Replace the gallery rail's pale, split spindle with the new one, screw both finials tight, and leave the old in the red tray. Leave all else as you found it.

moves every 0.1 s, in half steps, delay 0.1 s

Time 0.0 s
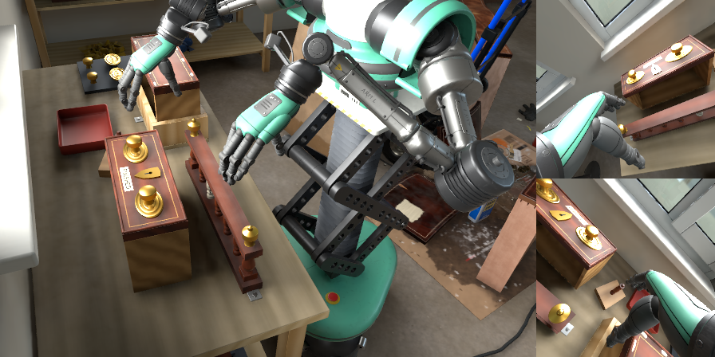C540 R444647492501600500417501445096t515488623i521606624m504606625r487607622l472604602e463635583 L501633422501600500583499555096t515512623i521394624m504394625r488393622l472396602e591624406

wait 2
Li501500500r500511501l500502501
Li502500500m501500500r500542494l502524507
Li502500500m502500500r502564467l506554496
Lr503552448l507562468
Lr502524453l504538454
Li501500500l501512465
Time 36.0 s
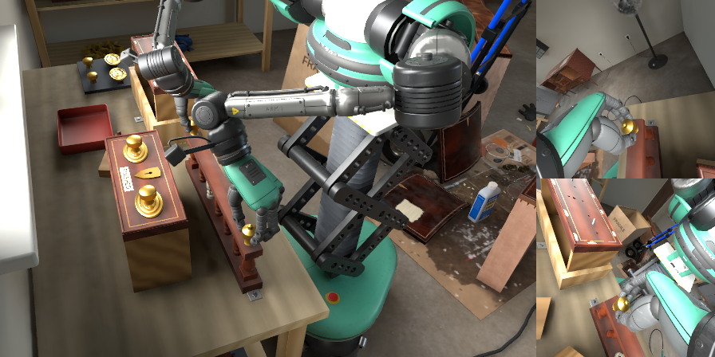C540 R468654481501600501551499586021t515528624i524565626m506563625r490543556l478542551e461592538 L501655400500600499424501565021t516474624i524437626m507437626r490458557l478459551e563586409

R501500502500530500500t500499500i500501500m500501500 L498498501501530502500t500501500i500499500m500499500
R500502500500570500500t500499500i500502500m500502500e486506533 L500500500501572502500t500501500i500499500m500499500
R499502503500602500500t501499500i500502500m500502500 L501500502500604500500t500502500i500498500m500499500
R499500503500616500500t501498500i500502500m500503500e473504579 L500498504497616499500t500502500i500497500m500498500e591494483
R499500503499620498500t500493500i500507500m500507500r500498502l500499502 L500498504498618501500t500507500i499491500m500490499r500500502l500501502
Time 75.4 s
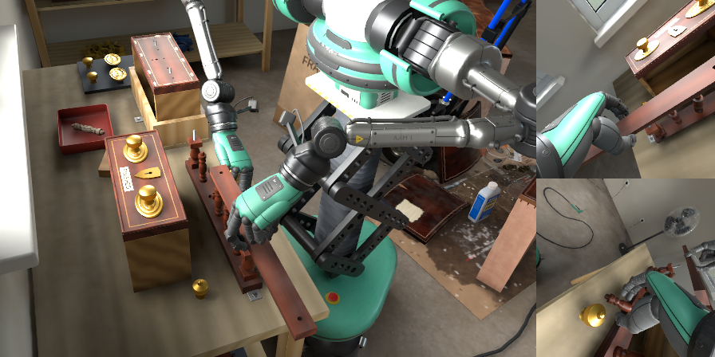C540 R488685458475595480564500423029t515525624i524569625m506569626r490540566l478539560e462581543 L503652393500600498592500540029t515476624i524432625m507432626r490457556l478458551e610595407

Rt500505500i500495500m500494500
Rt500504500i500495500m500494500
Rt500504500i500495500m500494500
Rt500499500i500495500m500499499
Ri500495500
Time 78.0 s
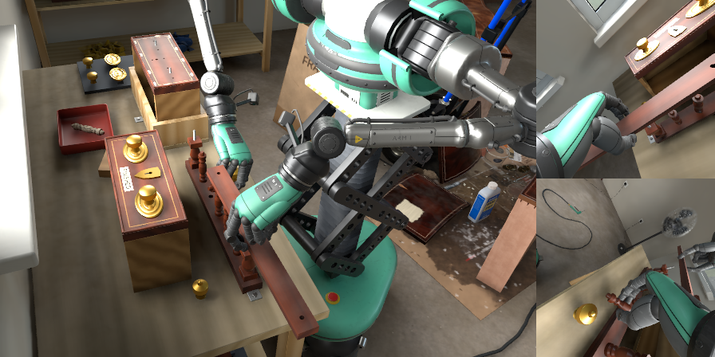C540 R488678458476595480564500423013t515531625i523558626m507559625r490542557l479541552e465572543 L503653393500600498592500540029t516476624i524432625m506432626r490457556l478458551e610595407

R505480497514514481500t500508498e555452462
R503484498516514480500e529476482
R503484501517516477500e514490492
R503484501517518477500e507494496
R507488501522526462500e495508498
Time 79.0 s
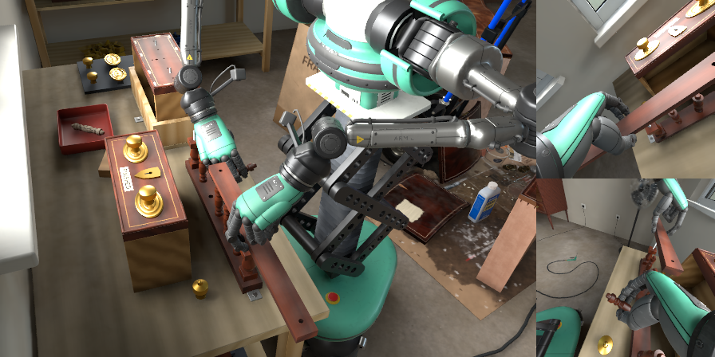C540 R494671459541591510524500403013t515531624i523558626m507559625r490542556l478542551e468571538 L503653393500600498592500540029t515476624i524432625m506432626r490457556l478458551e610595407

R503536501e480544505
R503536501
R500524500
R500512500
hold
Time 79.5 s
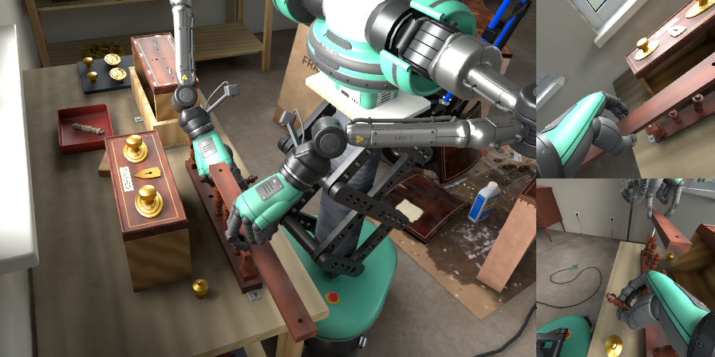C540 R495680459549587510519500402013t515531624i523558626m507559625r490542556l478542551e463583540 L503652393500600498592500540029t515476624i525432625m506432626r490457556l478458551e610595407

hold
R500498500
R496498500499500498500t501507498m499496498
R491498500500500500500t501506499i500497499r500500501
R490492499499500507500l501499501
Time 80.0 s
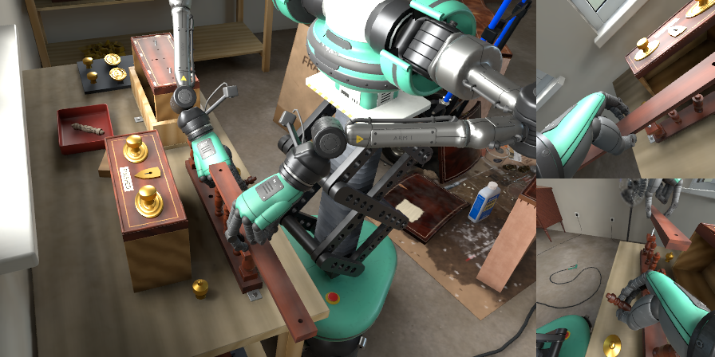C540 R494680459549587509519500402013t515531624i523558626m506559625r490542556l478542551e462583540 L503652393500600498592500540029t515476624i525432625m506432626r490457556l478458551e610595407

R492486498497500515500t500506499m500497499e505478504
R493482499496500521500m500498499r500500501e506474506
R493484499496500521500t499505498i500499499l500500501e507472508
R490484499496500518500r500500501e509472504
R490488499496500518500t499504499e512472500
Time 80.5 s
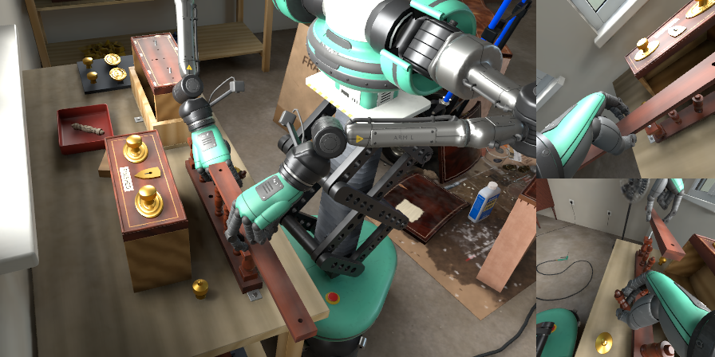C540 R491677458537593507519500402011t516532625i524557625m506559625r490542558l479541552e464578541 L503652393500600498592500540029t515476624i525432625m506432626r490457556l478458551e610595407

R489486497496500521500e513470499
R489488497496500521500i499499500l501499501
R490490499497500520500m500497498
R489492497497500520500t500503499i500499500m500498499
R487492498496500518500t501503499i500498500m500499500
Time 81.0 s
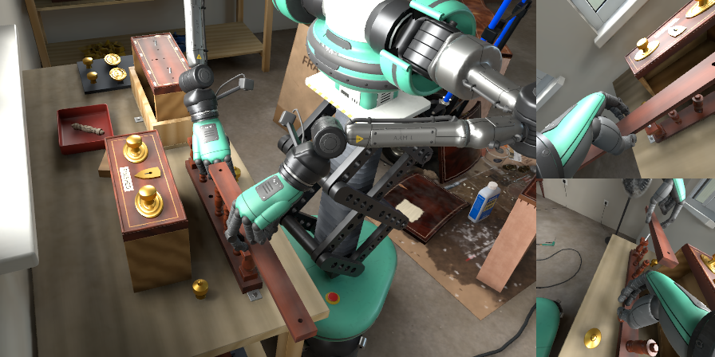C540 R487674457518598504519500402006t515535624i523556624m506557623r490542559l479540554e468570540 L503652393500600498592500540029t515476624i525432625m506432626r490457556l478458551e610595407

R487492498495500519500t501503499l500501499
R487496498496500521500t500503499m500499500r500500499
R487498498496500518500t499500502i500498501m501498502r500498507l500499506
R493496499497500511500i501498501
R498498501500500504500t500500502i500497501m500497501
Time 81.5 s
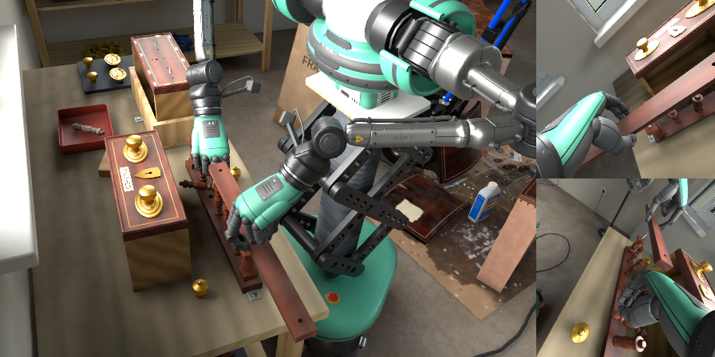C540 R483673457502600500519500402001t515538623i523554625m506556624r490541560l479541554e473564538 L503652393500600498592500540029t515476624i525432625m506432626r490457556l478458551e610595407

Rt500505500i500497500m500495500
Rt500503499i500498499m500498499
Rt501507498i499496499m500496499r500500499l500500499
Rt501508497i499496498m500496498r500500497l501500497
hold
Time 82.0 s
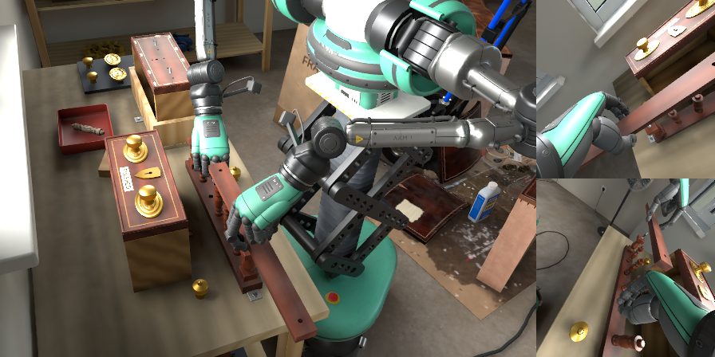C540 R483673457500600500519500402000t515541624i524551626m506551625r490540565l478539559e474563537 L503652393500600498592500540029t515476624i525432625m506432626r490457556l478458551e610595407

Rt500504499i500498499m500498499r500500497
Rr500500497l500500498
Rr500501498
Rl500501498
Rr500501499l500501499
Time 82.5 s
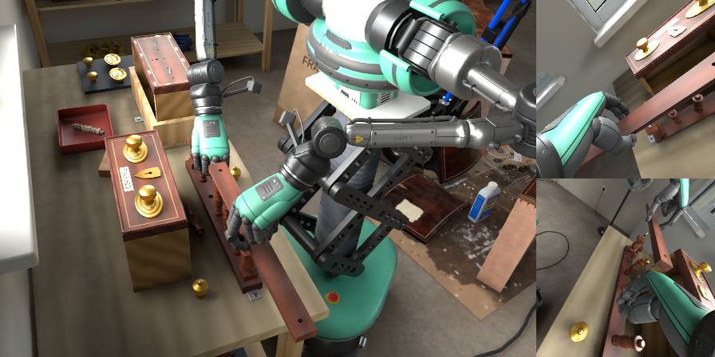C540 R483673457500600500519500402000t515542624i524550625m507551625r490540561l479539555e474563537 L503652393500600498592500540029t515476624i525432625m506432626r490457556l478458551e610595407

hold
hold
hold
hold
hold
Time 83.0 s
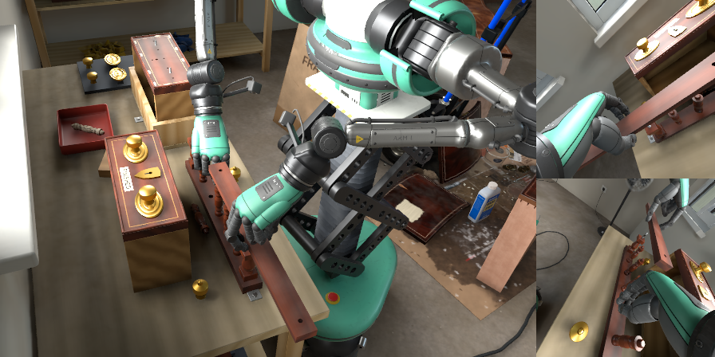C540 R483673457500600500519500402000t515542624i524550625m507551625r490541560l478540555e474563537 L503652393500600498592500540029t515476624i525432625m506432626r490457556l478458551e610595407

hold
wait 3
R500498500500504500500t500503499i499499499m499500499r500500501
R501496502500510500500t500495501i500507501m500507501r500500502l500500502
R501496502497512499500t500485501i501516501m501517501r500498503l501498503
R500496500497512499500t500480500i501520500m500520500r500498504l501499503
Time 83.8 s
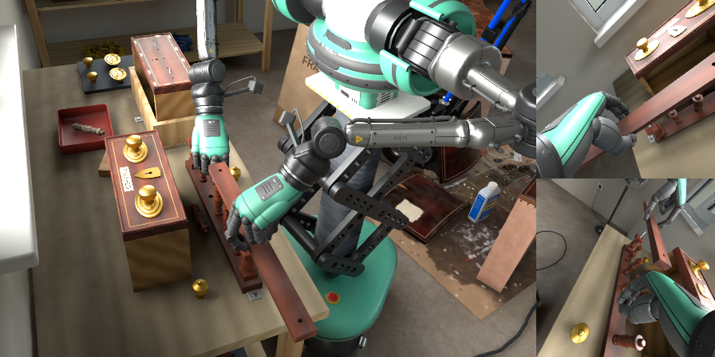C540 R483673457500600500515500401000t515541624i524552625m506552625r490541561l478540555e475562537 L503652393500600498592500540029t515476624i525432625m506432626r490457556l478458551e610595407

R498496501500512500500i500516500r500499503l501499503e508492498
R499496503503512501500l500500502e506494499
R499496503501512502500i499503500m500502500r500501501e503496501 Lt500479494i498509498m500511496
R500498504500512500500r500501501l500500501
R500498504500512500500
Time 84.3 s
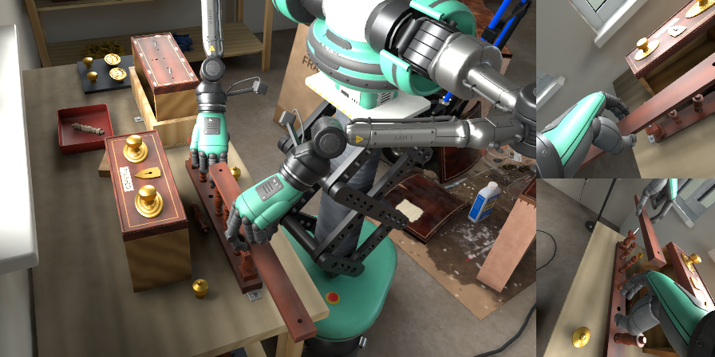C540 R483672457500600500504500400035t515522624i524572626m506572625r490540565l479539559e476560537 L503652393500600498592500540029t515476624i524432625m506432626r490457556l478458551e610595407

R499494503500520500500
R497488504500544500500e493500513
R498484505500562500500e474516524
R497484511500570500500e462532526
R495484512500568500500e461542520
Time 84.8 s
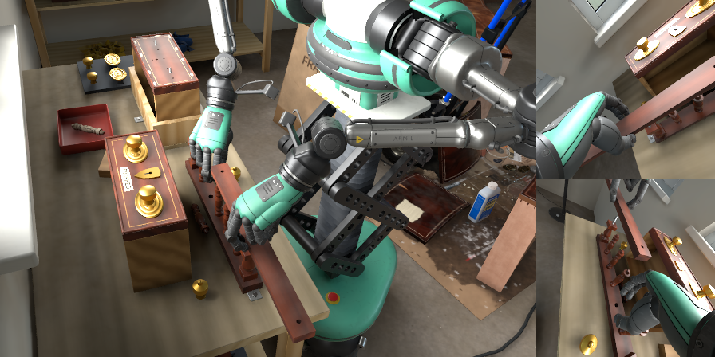C540 R482669458500600500467500406036t515521624i524572626m507572625r490540566l479539560e474561540 L503653393500600498592500540029t514476624i524432625m507432626r490457556l478458551e610595407

R496486509500562500500e470540508
R497488506500550500500e481532499
R499494503500526500500
hold
hold
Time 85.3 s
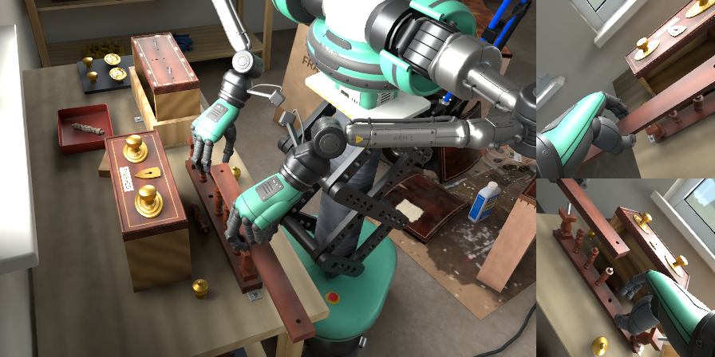C540 R482667460500600500431500428036t515521624i524572626m507572625r490540566l479539560e467570542 L503653393500600498592500540029t514476624i524432625m507432626r490457556l478458551e610595407

R500500500500500500500
Ri500501500 Lt502479495
Rt500494501i499508501m499493497
Rt500483502i496520502m498479482
Rt500473500i493528499m499474466
Rt500473498i494524497m501480458
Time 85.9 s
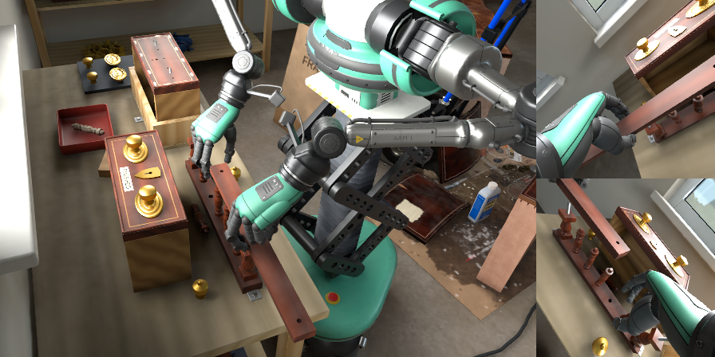C540 R482667460500600500431500428046t515511626i522587628m505557614r490540566l479539560e467570542 L503652393500600498592500540029t515476624i524432625m507432626r490457556l478458551e610595407

Ri495514496m501492472
Rm501498484
Rm500500493
hold
Rm500500498
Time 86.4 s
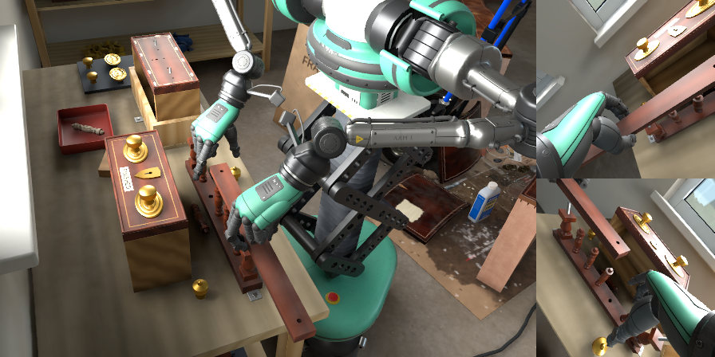C540 R482667460500600500431500428071t515488623i515606624m506544575r490540566l479539560e467570542 L503652393500600498592500540029t515476625i524432625m507432626r490457556l478458551e610595407

R500492500500496500500 L504498491
R500476500501486502500 L512498473
R499464498501478502500 L520498454
R499462498500476500500 L522498446
R497468486501464502500 L523498443t503479494
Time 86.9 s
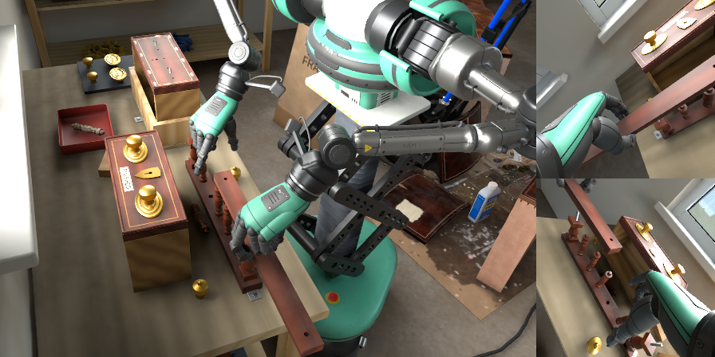C540 R481662460500600500440500420071t515488623i515606624m506544574r490540566l479539560e467567545 L506652386500600498592500540029t515476625i524432625m507432626r490457556l478458551e611596407

R488478463504436507500e501490511 L523498443
R485486449503420510500e510490490 L522498449
R486490451500426509500e507498484 L518498458
R487492457499436507500e486528492 L515498466
R487496461499440507500e458578503 L512498473
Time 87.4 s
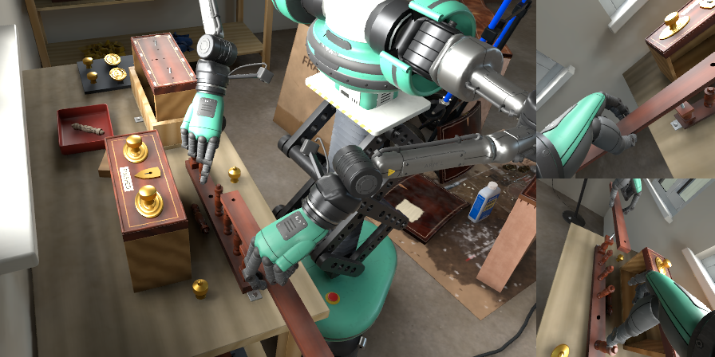C540 R479657451494600501488500401071t515488623i515606624m506544574r490540566l479539560e468565546 L511652374500600499592500539029t516476624i524432625m507432626r490457556l478458551e614598408

R483508461499438510500e449610503 L506498485
R483524466497440511500e466606489
R487542477498462508500e487566482
R495554491497486506500e498532488
R499556498e500522488
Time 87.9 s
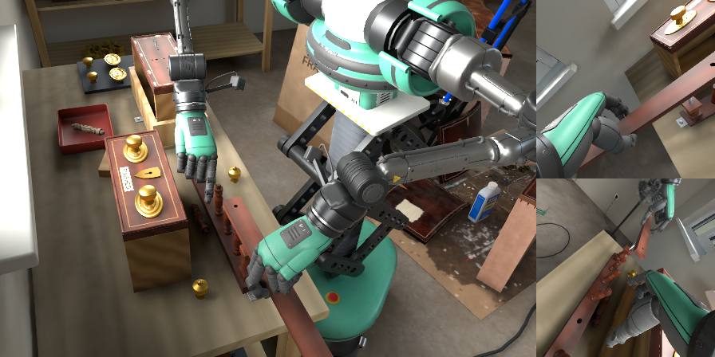C540 R475663441488599496537501407071t515488623i515606624m506544574r490540566l479539560e460587544 L512653370500600498592500540029t516476624i524432625m507432626r490457556l478458551e614598408

R498552501e500522488 Lt500479494
R496548500
R495540498
R497522499
hold
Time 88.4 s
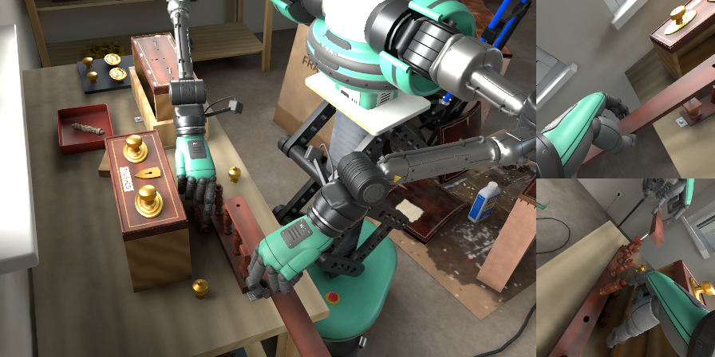C540 R474676440487599495538500407071t515488623i515606624m506544574r490540566l479539560e460593541 L512652370500600498592500540029t515476624i524432625m507432626r490457556l478458551e614598408

hold
hold
hold
hold
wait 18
R503512496500496500500
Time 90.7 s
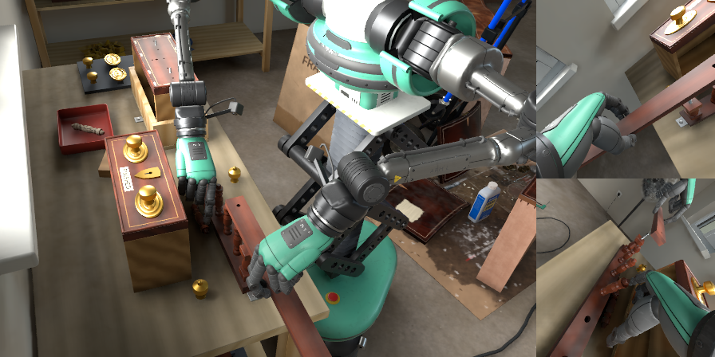C540 R474676440487599495538500407071t515488623i515606624m506544574r490540566l479539560e460594541 L512652370500600498592500540029t515476624i524432625m507432626r490457556l478458551e614598408

R503526494500494500500
R500532496501496497500
R497530499502500495500
R497528499503500494500
R500524500502500495500
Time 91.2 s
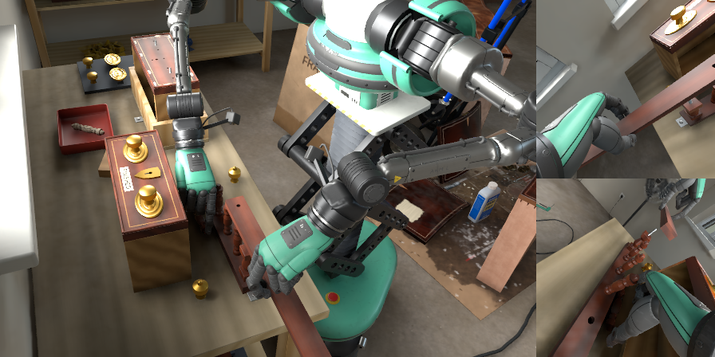C540 R474682439489599495540500408071t515488623i515606624m506544574r490540566l479539560e460600540 L512652370500600498592500540029t515476624i524432625m507432626r490457556l478458551e614598408

R498522501501500497500
R498516501501500497500
R500510500
R500502500
hold
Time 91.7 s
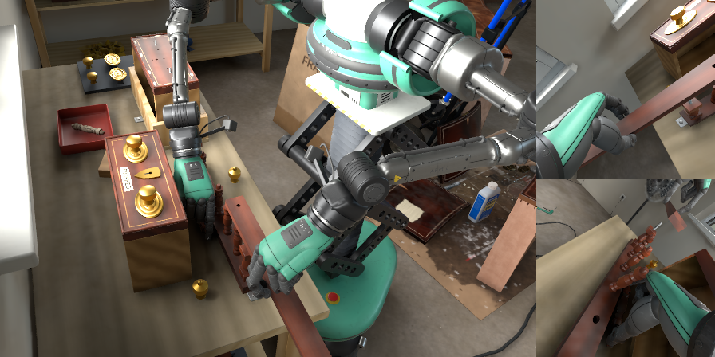C540 R474687439492600496540500409071t515488623i515606624m506544574r490540566l479539560e460605539 L512652370500600498592500540029t515476624i524432625m507432626r490457556l478458551e614598408

Rt500502501i500491502
Rt500504501i500489502
Rt500504501
Rt500506501
Rt501506502i500496501
Rt501510503i500492502m500500497r500500497l500500498
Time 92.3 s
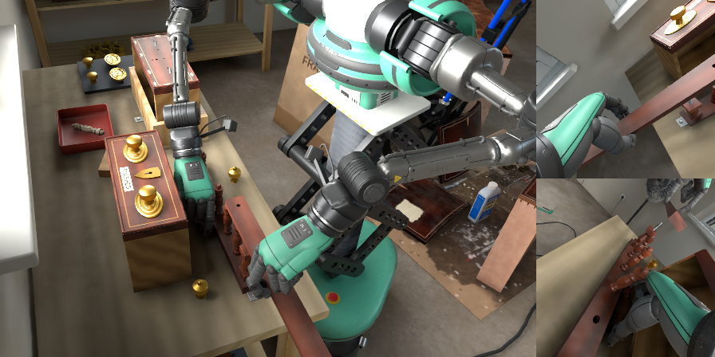C540 R474687439492600496540500409065t515490623i515597625m506544574r490540566l479539560e460605539 L512652370500600498592500540029t515476624i524432625m507432626r490457556l478458551e614598408

Rt500510503i500490502l501500497
Rm500500497
Rm500500497r500500497l501501497
Rm500500497
Rm500500497r500500497l500500498 Lt502479494i499508498m499512495
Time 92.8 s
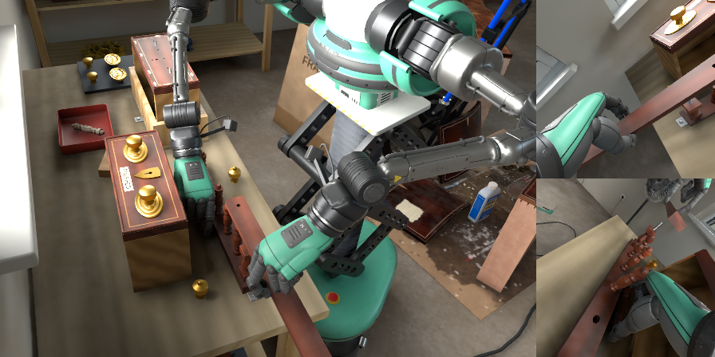C540 R474687439492600496540500409063t515492624i515597626m506544571r491540563l479539557e460605539 L512652370500600498592500540029t515476624i524432625m507432626r490457556l478458551e614598408

Rm500500497r500500497l500500498
R500494500
R500488500499500503500m500500497r499501497l500501498e501482497
R503478501497500504500
R504470500498500505500m500500497l500501498
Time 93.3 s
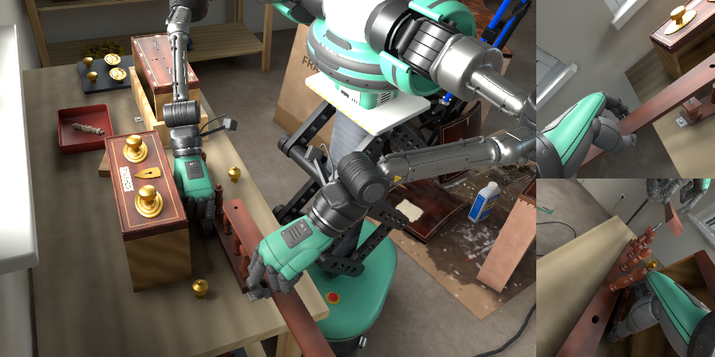C540 R474686439491600496540500409063t515492624i515597626m506544566r491540559l479540553e460604539 L512652370500600498592500540029t516476624i523432625m506433626r490457556l478458551e614598408

R504462503497500506500
R504452503497500506500m500501498r500501499l500501499
R504440503
R505434502499500503500e501454511
R504432503r500502499
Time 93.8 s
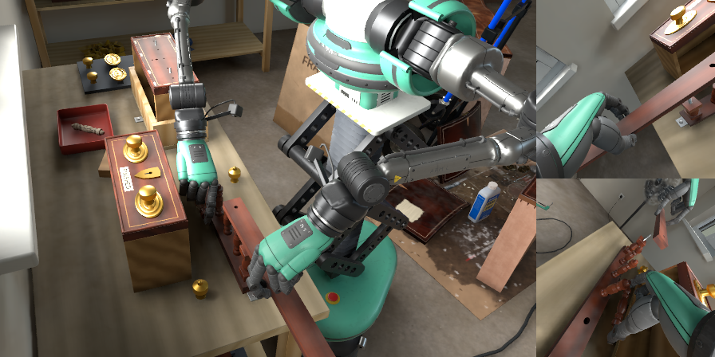C540 R475675439487599494540500408064t515492624i515597626m506545563r490542557l478542551e460595541 L512652370500600498592500540029t516476624i523432625m506433626r490457556l478458551e614598408

R503432501
R500428500
R497422502e502468515
R482418505e501470518
R464416509500502500500e499472523
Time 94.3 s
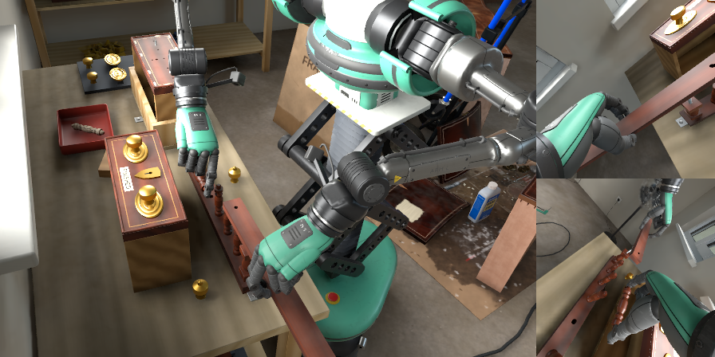C540 R475656440486599494540500408064t515492624i515597626m506545563r490543556l478542551e460585545 L512652370500600498592500540029t516476624i523432625m506433626r490457556l478458551e614598408

R442426514499504503500e495482528
R427442518498506505500
R417452519497506504500
R414456518497506504500 Lt500479493
R411468520498506505500
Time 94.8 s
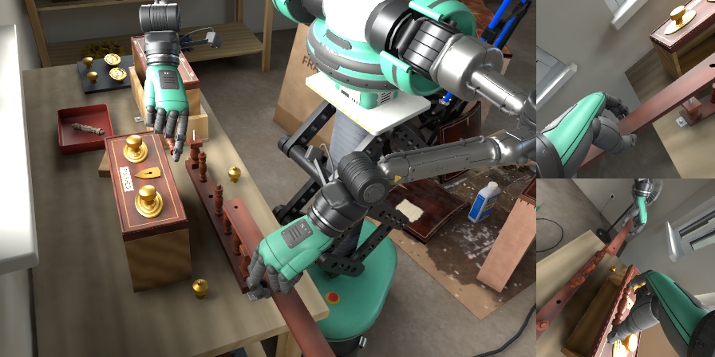C540 R459638443483598493537500407064t515492624i515597626m506545563r490543556l478542551e459582552 L512652370500600498592500540029t516476624i523432625m506433626r490457556l478458551e614598408

R409480521499508507500e496502514
R407502522498508505500e495510507
R408518520498506505500
R412538519498506505500
R419550518498508505500
